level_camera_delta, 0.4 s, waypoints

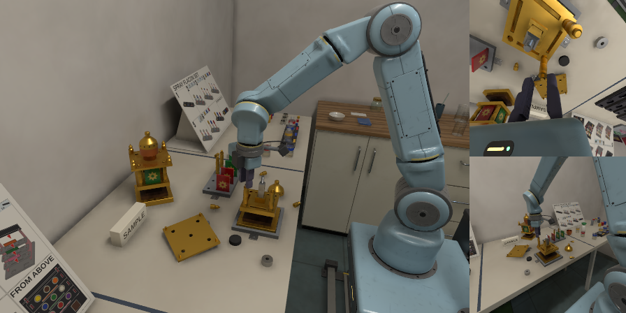R 50 440 700, 1 100 1, 49 0 -87, 23. Base. Camera 590, 2 46 89, 100 -3 0

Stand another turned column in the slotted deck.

R488467537500500500500 B500500500
